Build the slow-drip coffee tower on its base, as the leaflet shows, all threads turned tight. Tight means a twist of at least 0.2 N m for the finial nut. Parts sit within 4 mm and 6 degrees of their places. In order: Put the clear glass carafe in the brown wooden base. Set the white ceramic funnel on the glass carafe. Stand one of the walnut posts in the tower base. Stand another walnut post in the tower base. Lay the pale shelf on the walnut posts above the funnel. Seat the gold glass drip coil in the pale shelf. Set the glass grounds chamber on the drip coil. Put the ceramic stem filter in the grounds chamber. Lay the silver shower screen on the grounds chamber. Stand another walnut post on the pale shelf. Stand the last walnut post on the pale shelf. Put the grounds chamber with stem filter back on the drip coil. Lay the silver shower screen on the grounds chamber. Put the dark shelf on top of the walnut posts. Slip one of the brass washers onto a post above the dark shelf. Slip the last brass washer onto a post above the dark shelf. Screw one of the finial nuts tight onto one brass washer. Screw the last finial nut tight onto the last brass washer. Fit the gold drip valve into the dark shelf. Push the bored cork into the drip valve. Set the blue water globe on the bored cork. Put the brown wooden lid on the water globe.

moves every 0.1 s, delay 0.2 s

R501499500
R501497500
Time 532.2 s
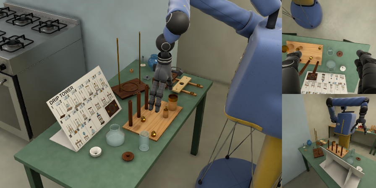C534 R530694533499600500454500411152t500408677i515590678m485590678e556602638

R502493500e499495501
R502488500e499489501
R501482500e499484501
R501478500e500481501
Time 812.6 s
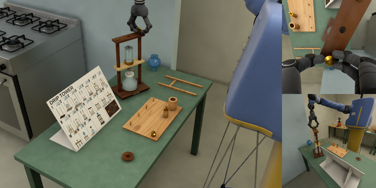C534 R504683686500600500413500549018t500478658i515518660m485518660e609581703

R500497498500451500500t500497501m500505500e498492497
R501498498500450500500t500499500i500504500m500502500
R500498498500450500500i500501500e499492497
R500499499499450500500
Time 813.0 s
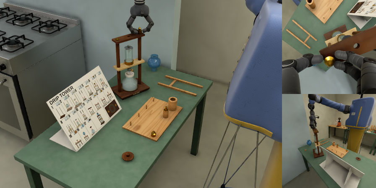C534 R504682685500600500402500478029t500474659i515524660m485525660e609577701

R500498499499450500500i500499500e497492496
R501498499500450500500
R500497498500450500500
R501498498500451500500e497492496
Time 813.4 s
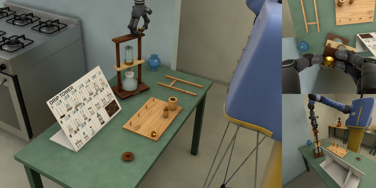C534 R504683685500600500444500417028t500474658i515525660m485524660e608573700

R500498499500451500500
R501498499500450500500e498490495
R501499498500450500500
R500498498500450500500e498491495
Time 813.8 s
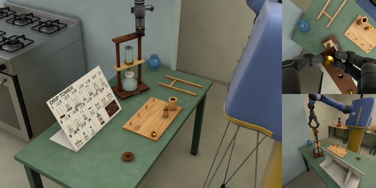C534 R504682685500600500514500401028t500474658i515524660m485524660e608568698

R501498498500450500500
R501498498499450500500e497489494
R500498498499450500500
R500498498500450500500
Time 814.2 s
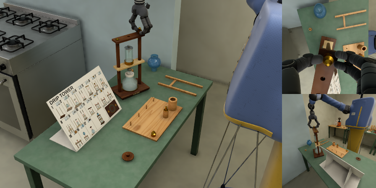C534 R504683685500600500577500437028t500474658i515524660m485524660e607564696

R501499499500450501500e497490493
R501498499500450501500t500501501
R501498499500450500500
R500497498500450500500e494488491
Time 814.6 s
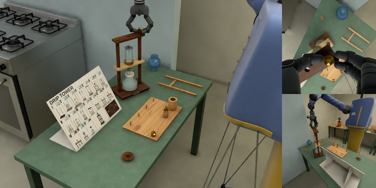C534 R504683685500600500600500506028t500474658i515524660m485524660e606558692

R500499498500450500500
R500498499500450500500t500500499
R501498499499450500500e494488490
R501498499499450500500
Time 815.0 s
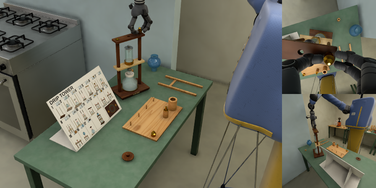C534 R503683685500600501569499572027t500475659i515524660m485524660e605552688

R501498498500451500500
R501498498500454500500e496497496
R500498498500470500500
hold
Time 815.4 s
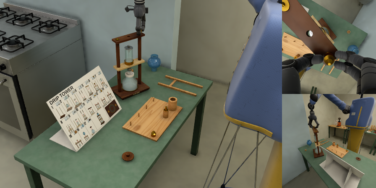C534 R504683685500600500503500600028t500474658i515524660m485524660e603546684

hold
hold
R501498498
hold
hold
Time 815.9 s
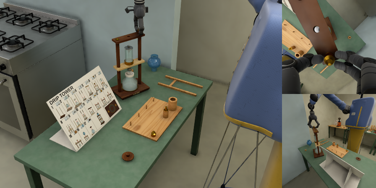C534 R504682685500600500486500599028t500474658i515524660m485524660e603545683

R501498498
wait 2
Rt500503500i500497500m500497500e500508506
Rt500510500i500490500m500490500e501512509
R501499500t500502499i500498499m500498499
Rt500501500i500498500m500498500e501512507
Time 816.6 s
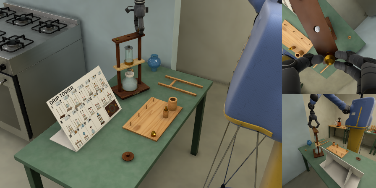C534 R504682685500600500486500599027t500475658i515524660m485524660e603546684

Ri500499500m500499500e501514509
R501499499500503500500t500503499i500496499m500496499
R500498499500520500500t500506497i500493498m500494498
R500498498500539500500t500508496i500493497m500494497
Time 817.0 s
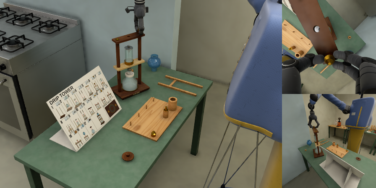C534 R504682685500600500486500599020t500478658i515520660m485520660e605550687

R501498499500548500500t500507496
R501498499501550500500t500508496i500493497m500496498
R501498499501550500500m500496499
R501498499500550500500
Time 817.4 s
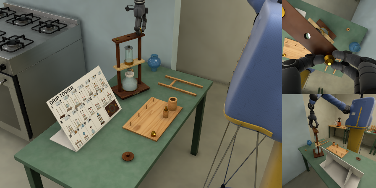C534 R504682685500600500533500595015t500479658i515517660m485515658e606555691

R501498500500549500500e501515508
R502498500501549500500
R502498500501550500500
R502498500501550500500e502514507
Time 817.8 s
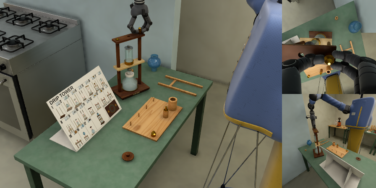C534 R503682685501600500588500548014t500479658i515517660m485515659e607561694

R502498499501550501500
R502498499501550501500
R503498499500549500500e500513505
R503498499500549500500
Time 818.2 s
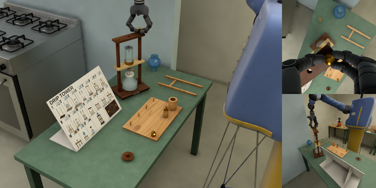C534 R503682685500600501597500477015t500479658i515516660m485515659e608566697

R502498498501550500500
R502498498501550500500e499512504
R502498498500549500500
R502498498500549500500
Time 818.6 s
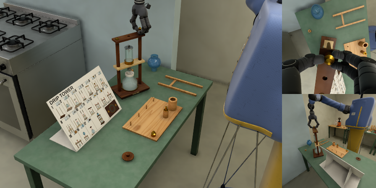C534 R503682686500600500556500417015t500478658i515516660m485515659e608571699

R502498498501550500500e498510503
R502498498501550500500
R502498497501550500500
R502498497501549500500e499510503
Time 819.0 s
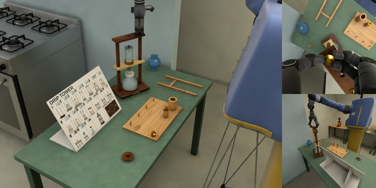C534 R504682686500600500496500400015t500479658i515516660m485515659e609575701

R501498497501549500500
R501498497500549500500
R501498497500548500500e498506501
R501498497500547499500e496493496
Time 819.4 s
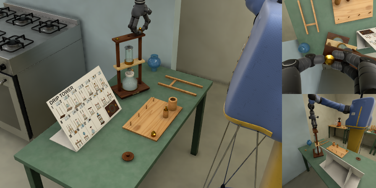C534 R504682686500600501423500436015t500479658i515517660m485515659e609579702

R500498496501546499500
R500498496501547500500e497504500
R500498496500549500500e498508502
R500497496500550500500e498508502
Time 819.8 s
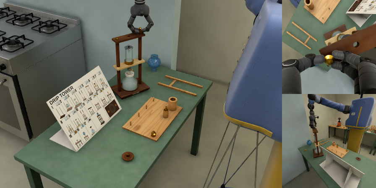C534 R504682686500600500400500501015t500479658i515517660m485516659e609579702

R499497496500546500500e498509502
R499497496500529500500
hold
R499497497500501500500
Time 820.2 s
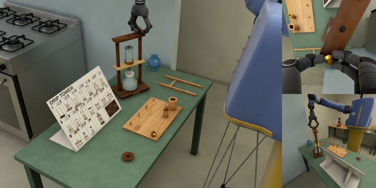C534 R504683686500600500425500566015t500479658i515517660m485516660e609582703

hold
R501498498500500500500
hold
R500498498
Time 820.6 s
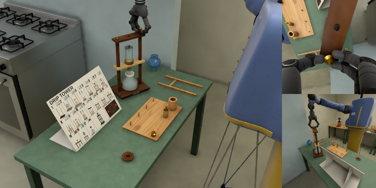C534 R504683686500600500432500573015t500479658i515517660m485516660e609582703

hold
R501498499500500500500
hold
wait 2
R500498498t500506497m500495497
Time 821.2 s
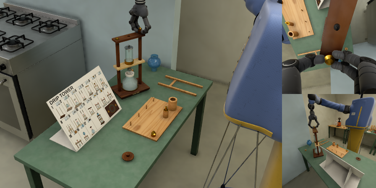C534 R504683686500600500432500574014t500479658i515517660m485516659e610582703

Rt500503499i500497499m500497499e497497498
R499497497500496500500t500499500i500500501m500501500
R499497497500479500500t500498500i500502500m500502500e496494497
R499498497500460500500t500497500i500503500m500503500
R500498498500452500500t500496500i500504499m500504500e497493497
